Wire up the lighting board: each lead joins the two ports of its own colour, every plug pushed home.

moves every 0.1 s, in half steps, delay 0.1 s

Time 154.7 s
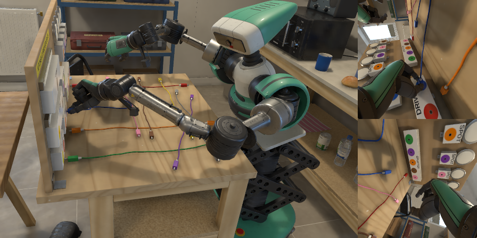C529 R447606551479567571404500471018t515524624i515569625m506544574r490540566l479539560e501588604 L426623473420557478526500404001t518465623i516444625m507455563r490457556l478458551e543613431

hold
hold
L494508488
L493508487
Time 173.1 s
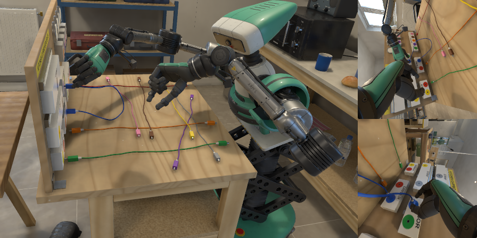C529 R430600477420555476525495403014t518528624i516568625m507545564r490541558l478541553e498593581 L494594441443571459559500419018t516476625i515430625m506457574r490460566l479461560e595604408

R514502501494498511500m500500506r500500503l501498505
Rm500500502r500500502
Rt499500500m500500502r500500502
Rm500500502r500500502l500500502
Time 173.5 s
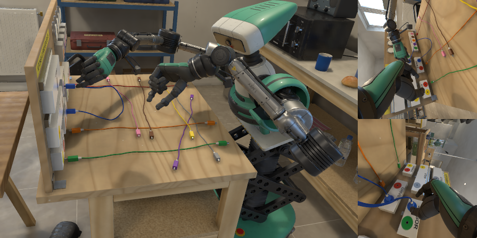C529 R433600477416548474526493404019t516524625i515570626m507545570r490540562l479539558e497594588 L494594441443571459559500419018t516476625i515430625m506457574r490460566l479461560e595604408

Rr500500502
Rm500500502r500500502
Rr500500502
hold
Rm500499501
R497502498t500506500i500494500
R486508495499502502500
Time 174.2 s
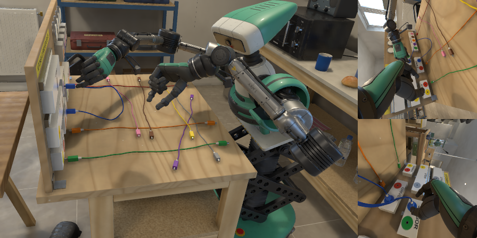C529 R432600477417548474526493404017t515525625i515569626m507544574r490540566l478539560e497594588 L494594441443571459559500419018t516476625i515430625m506457574r490460566l479461560e595604408

R479512494i500494500
R478512496t500505500i500494500
R485508496t499504500i500494500
R492504497t500505500i501494500
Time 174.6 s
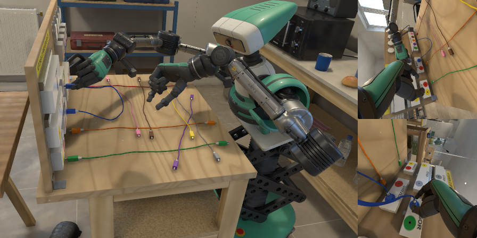C529 R429602476416548474526493404007t515531625i515563626m507543574r490540566l478539560e497596586 L494594441443571459559500419018t516476625i515430625m506457574r490460566l479461560e595604408

R497502498t500505500i501494500
Rt500501500i501494500
Rt500507498i501493498
Rt502520493i503481492m500500498r500500498l501500498
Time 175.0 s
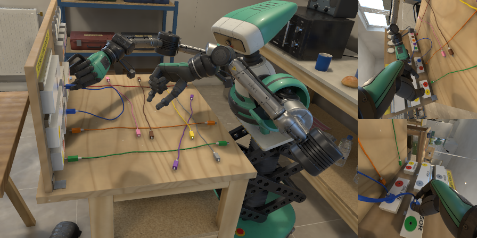C529 R428602475416548474526493404003t515533625i516557626m507543574r490540566l478539560e497596584 L494594441443571459559500419018t516476625i515430625m506457574r490460566l479461560e595604408

Rt503532485i505471484m500500497r500500497
Rt504534483i506469482m500500497l501500497
Rt504534483i506468482m500500497r500500497l501500497
Rt504533484m500500497r500500497
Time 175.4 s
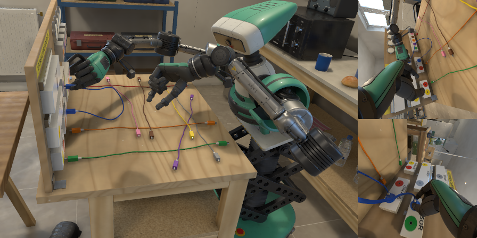C529 R428602476416548474526493404000t515536624i517557626m507544570r490540563l479539557e497596585 L494594441443571459559500419018t516476625i515430625m506457574r490460566l479461560e595604408

Ri506467482m500500497l500500498
R500498500m500500497r500500497l500500498
R500494500
R500492500m500500497r500501497l500501498
R500492500
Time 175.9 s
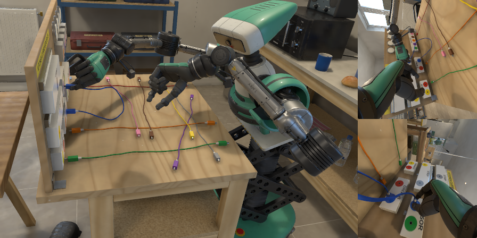C529 R428602476416548474526493404000t515536624i516557626m507544567r490540559l479539554e497596584 L494594441443571459559500419018t516476625i515430625m506457574r490460566l479461560e595604408

hold
Rm500501498r500501498l500501498
hold
hold
R494500501m500501499r499502499l500501499
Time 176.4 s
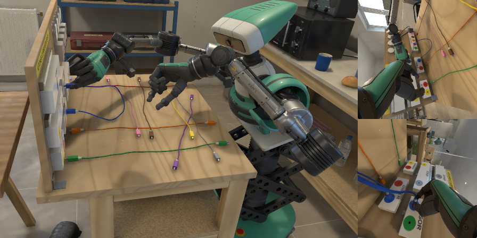C529 R428601476416548474526493404000t515536624i516557626m507545564r490541556l478541551e497596584 L494594441443571459559500419018t516476625i515430625m506457574r490460566l479461560e595604408

R490502500
hold
hold
hold
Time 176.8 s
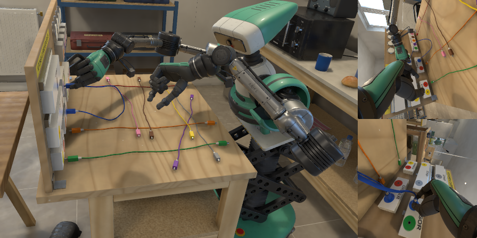C529 R428601475416548474526493404000t516536624i516557626m507546563r490543556l478542551e497596584 L494594441442571459559500419018t516476625i515430625m506457574r490460566l479461560e595604408

R488504503
R485504503
R480504503
R479502501
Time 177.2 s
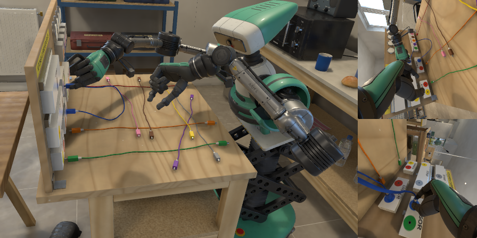C529 R428602476416548474526493404000t516536624i516557626m507546563r490543556l478542551e497597584 L494594441442571459559500419018t516476625i515430625m506457574r490460566l479461560e595604408

hold
R482504501t503533484i507466481
hold
hold
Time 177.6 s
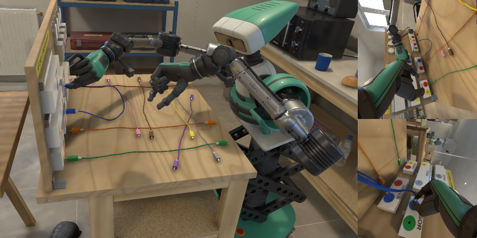C529 R427601475416548473526493404000t517536624i516557626m507546563r490543556l478542551e497597583 L494594441442571459559500419018t516476625i515430625m506457574r490460566l479461560e595604408

hold
R481506505
R479506507
R478506506
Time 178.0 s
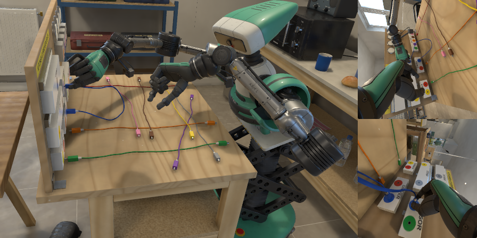C529 R427602475416548473526493404000t518536624i516557625m507546563r490543556l478542551e497597583 L494594441442571459559500419018t516476625i515430625m506457574r490460566l479461560e595604408

R476506504
R476506504
hold
hold
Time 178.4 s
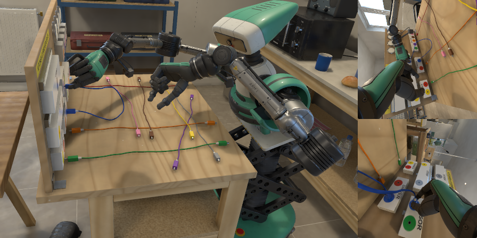C529 R427601475416548473527493404000t519536624i516557625m507546563r490543556l478542551e497597583 L494594441442570459559500419018t516476625i515430625m506457574r490460566l479461560e595604408

hold
R484504505
R491502505e500494503
Re502492504
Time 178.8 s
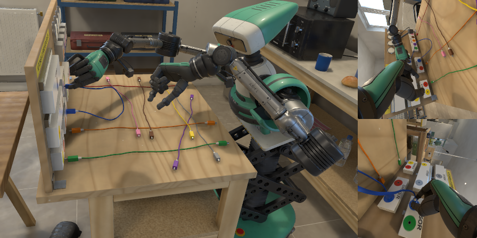C529 R427601475416548473526493404000t519536624i516557626m507546563r490543556l478542551e497597583 L494594441442571459559500419018t516476625i515430625m506457574r490460566l479461560e595604408

hold
R489502504
R489502504
hold
hold
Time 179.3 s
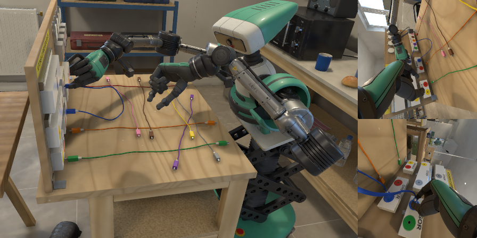C529 R427601475416548473526493404000t519536624i516557626m507546563r490543556l478542551e497596584 L494594441442571459559500419018t516476625i515430625m506457574r490460566l479461560e595603408

R486502505
R484502505
R481504505
R479504504
R479506504
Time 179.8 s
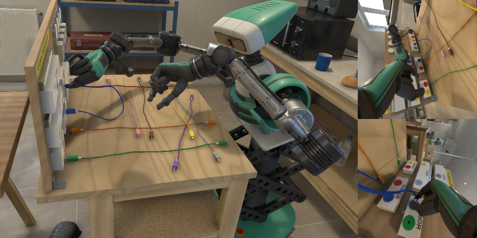C529 R427601475416548473527493404000t519536624i516557625m507546563r490543556l478542551e497596583 L494594441442571459559500419018t516476625i515430625m506457574r490460566l479461560e595603408

R479506504
hold
hold
hold
R486506505
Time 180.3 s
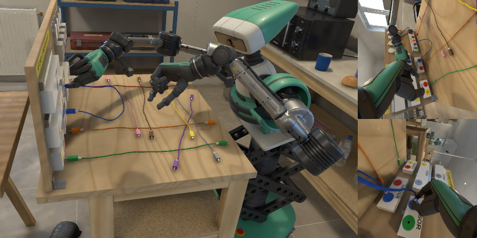C529 R427601475416548473527493404000t520536624i516557625m507546563r490543556l478542551e497596583 L494594441442571459559500419018t516476625i515430625m506457574r490460566l479461560e595603408

R491506505
R492506504
R490504503500502500500
R490504503
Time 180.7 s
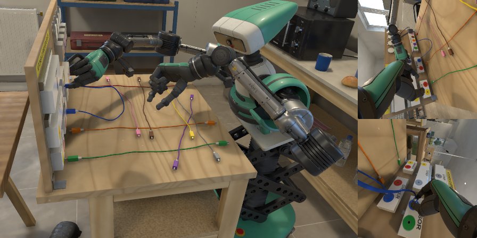C529 R427601475416548474526492404000t520536624i516557625m507546563r490543556l478542551e497596583 L494594441443571459559500419018t516476625i515430625m506457574r490460566l479461560e595603408

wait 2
R489504504
R488504506
R485506506
R484506505
R479506504
R476506504
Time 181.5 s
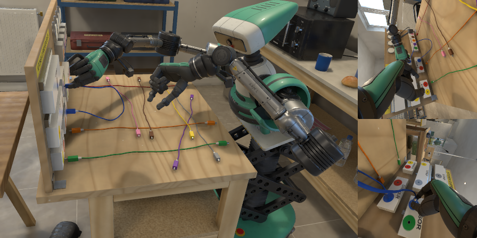C529 R427601475416548473526492404000t520536624i516557625m507546563r490543556l478542551e497596583 L494594441442571459559500419018t516476625i515430625m506457574r490460566l479461560e595603408

hold
hold
hold
R485506506
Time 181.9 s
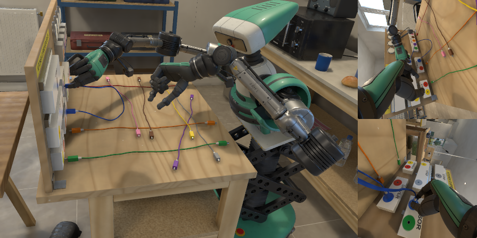C529 R427601475416548473527492404000t520536624i516557625m507546563r490543556l478542551e497596583 L494594441442571459559500419018t516476625i515430625m506457574r490460566l479461560e595603408

R491504505
R492504504
hold
hold
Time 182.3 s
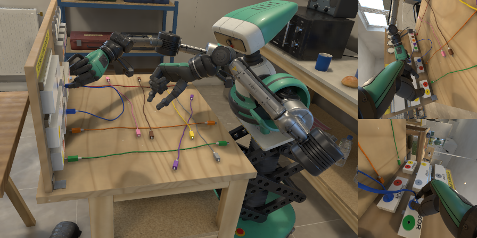C529 R427601475416548473526492404000t520536624i516557626m507546563r490543556l478542551e497596583 L494594441443571459559500419018t516476625i515430625m506457574r490460566l479461560e595603408

R489504504
R488506506
R482506507
R479508507
R474508508
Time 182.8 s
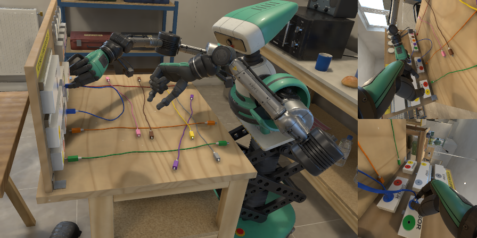C529 R427601475416548473526492404000t520536624i516557625m507546563r490543556l478542551e497596583 L494594441442571459559500419018t516476625i515430625m506457574r490460566l479461560e595603408

R471510508
R471510508
hold
hold
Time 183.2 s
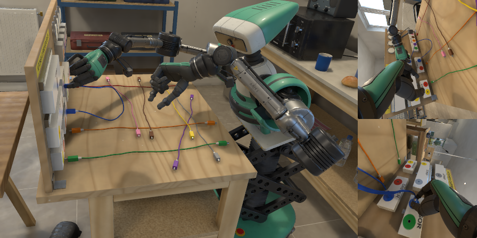C529 R426601475416548473527492404000t520536624i516557625m507546563r490543556l478542551e497597583 L494594441442571459559500419018t516476625i515430625m506457574r490460566l479461560e595603408

hold
hold
R489504504t499518494i503482493
R500502500t500501500i500499500
R500500500t500499500i500501500
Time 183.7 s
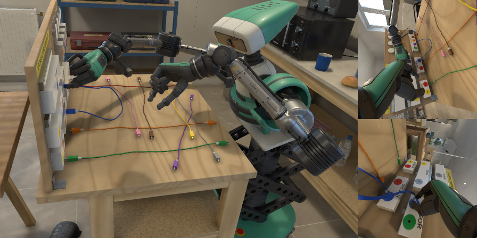C529 R426601475416548473526492404001t520536624i516557626m507546563r490543556l478542551e497596583 L494594441442571459559500419018t516476625i515430625m506457574r490460566l479461560e595603408

R500500500t500499500i500502500
R509496502t500498499i500501499
R524490506t500498499i500501499
R546480515500502500500t498491499i499508499m500498503r500499504l500499503e503476535
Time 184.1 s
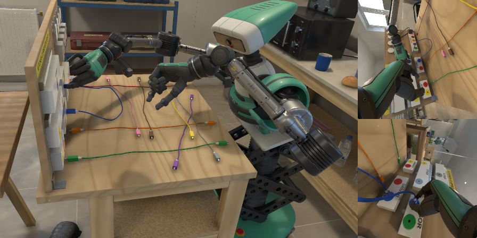C529 R426601475416548474525493404004t520534624i516560626m507546563r490543556l478542551e497596583 L493594441443571459559500419018t516476625i515430625m506457574r490460566l479461560e595603408

R566474523500506497500t496488500i499510500m500499504
R584476532501514496500t495491500m500499507r500498507l501498506
R593486539502522497500t497496501m500500504r500500504l501499503
R596496552504528495500m500498505r500501504
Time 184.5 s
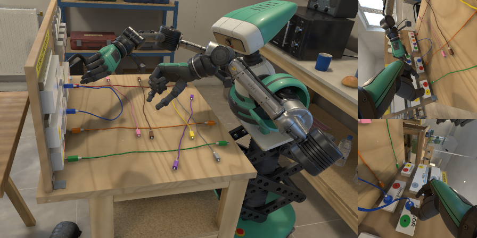C529 R438597480415549478521492403018t517523624i515569625m507544567r490542560l478541554e498591592 L494594441443571459559500419018t516476625i515430625m506457574r490460566l479461560e595603408

R592502564502534494500t499501500m499499504r500500502l500500502
R580508577503536492500t499501500r500500502e514476544
R567516587503538492500e516478545
R548522598503538492500m500501502r500499501l500500502e516486551
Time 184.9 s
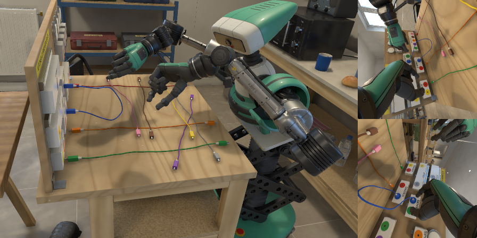C529 R458597495414552499497493400018t515523624i515570625m506543572r490542564l478540558e501586604 L494594441443571459559500419018t516476625i515430625m506457574r490460566l479461560e595603408

R535526605502538491500r500499501e516496551
R516532611502538491500e517504553
R503536611502540491500r500499501l501499501e516512555
R488536610501540493500e518512555
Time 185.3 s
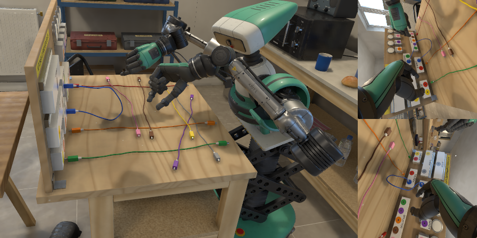C529 R464602514419555518475494403019t515523624i515570625m506543574r490541565l478540559e504586612 L494594441443571459559500419018t516476625i515430625m506457574r490460566l479461560e595604408

R481540609502538491500e520516553
R472542608502538491500e519520550
R465544604501538493500e519524545
R456548600501538493500e518524542
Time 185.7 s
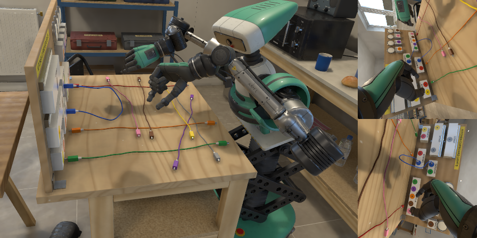C529 R461610536429559538450496413019t515523624i515570625m506543574r490540566l479539560e508589623 L494594441443571459559500419018t516476625i515430625m506457574r490460566l479461560e595603408

R448550596499538494500
R443550590499538494500
R440554585499538494500
R434558573498536493500
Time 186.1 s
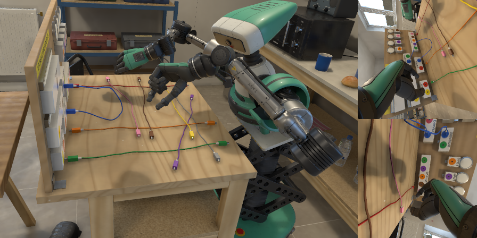C529 R450621558446563556427498432019t515523624i515570625m506543574r490540566l479539560e511596631 L494594441442571459559500419018t516476625i515430625m506457574r490460566l479461560e595603408

R429556559496536495500
R438538538497534498500
R452516523497532498500e477498464
R473492509497526498500e482488468
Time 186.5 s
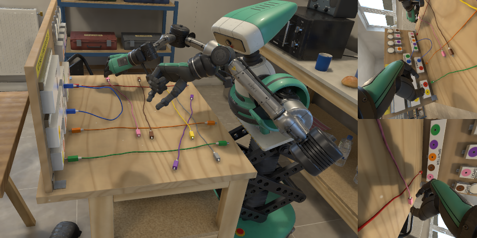C529 R439631569461566565414499449019t515523624i515570625m506543574r490540566l479539560e509599629 L493594441443571459559500419018t516476625i515430625m506457574r490460566l479461560e595603408

R488480503498518499500e487488475
R498484499e494492488
R498494499500502500500
hold
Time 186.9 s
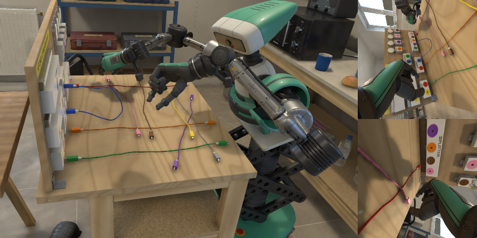C529 R435629570471567568408500461019t515523624i515570625m506543574r490540566l479539560e506597624 L494594441443571459559500419018t516476625i515430625m506457574r490460566l479461560e595603408

hold
hold
R499516502500502500500t500503500i500497500
R498534503502502501500t500505500i500495500
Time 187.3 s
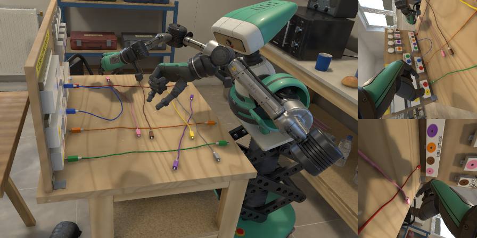C529 R435629570472567568408500462019t515523624i515570625m506543574r490540566l479539560e506597624 L494594441443571459559500419018t516476625i515430625m506457574r490460566l479461560e595603408

R498538503502502501500i500495500
R499526502t500504500i500495500
R500512500t500504500i500495500
R503506500t500504500i501495500
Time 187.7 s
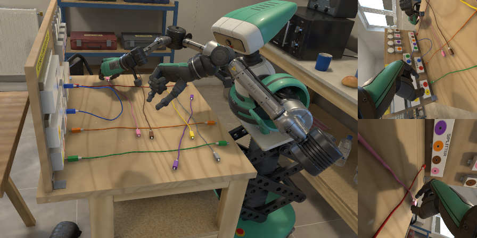C529 R434635571472567569407500463011t515529624i515565626m506544574r490540566l479539560e506600624 L493594441443571459559500419018t516476625i515430625m506457574r490460566l479461560e595603408

Rt500504500i501495500
Rt500504500i501495500
R500500500t500504500i501494500
Rt500504500i501493500
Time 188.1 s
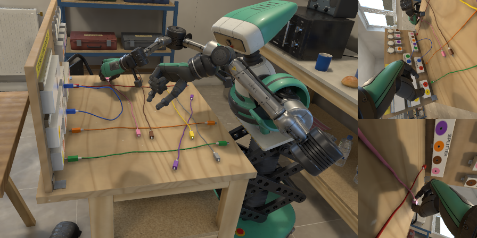C529 R435636571472567569407500463004t515533624i516561626m506544574r490540566l479539560e506600624 L494594441443571459559500419018t516476625i515430625m506457574r490460566l479461560e595603408

Rt500500499i500495499
Rt500507498i501491497m500500499r500500499l500500499
Rt501514495i502486494m500500497r500500497l500500497
Rt502518494i503484493l501500497
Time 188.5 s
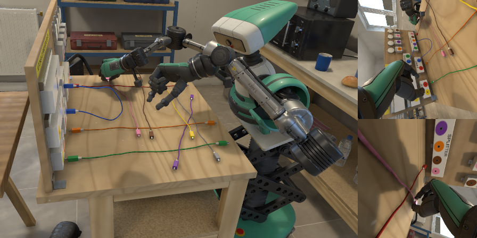C529 R435636571472567569407500463002t515534624i516558626m506544574r490540566l479539559e505600624 L494594441443571459559500419018t516476625i515430625m506457574r490460566l479461560e595603408

Rt502518494i503483493m500500497r500500497
R502494501500498500500t502512496i502488495m500500497r500500497l501501497
R502482501500494500500t501507498i501492498m500500497
R500466500500486500500m500500497r500500497
